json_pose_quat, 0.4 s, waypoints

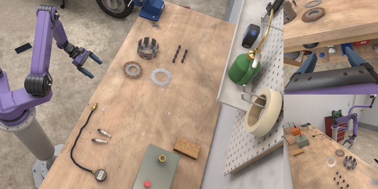R 411 195 126, 58 -57 -58, -70 -72 0, 94. Camera 223 -614 1260, 27 43 -86, 91 -40 9
{"arm": {"position": [0.411, 0.195, 0.126], "rotation": [0.173, 0.825, -0.333, 0.423], "gripper": 0.094}}

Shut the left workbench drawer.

{"done": true}
